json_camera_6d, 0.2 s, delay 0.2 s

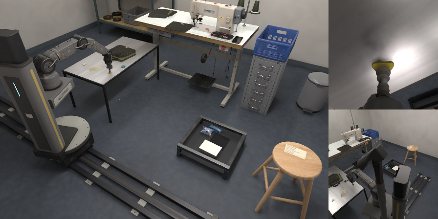R -520 -358 2280, 0 77 64, 79 -39 47, 0. Base. Camera 1191, 0 -77 -64
{"arm": {"position": [-0.520, -0.358, 2.280], "rotation": [-0.614, -0.506, 0.606, 0.789, -0.394, 0.471], "gripper": 0.000}, "base": [0.000, 0.000, 0.000]}

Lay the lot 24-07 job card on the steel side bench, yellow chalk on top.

{"arm": {"position": [-0.520, -0.351, 2.286], "rotation": [-0.614, -0.506, 0.606, 0.789, -0.396, 0.470], "gripper": 0.000}, "base": [0.000, 0.000, 0.000]}
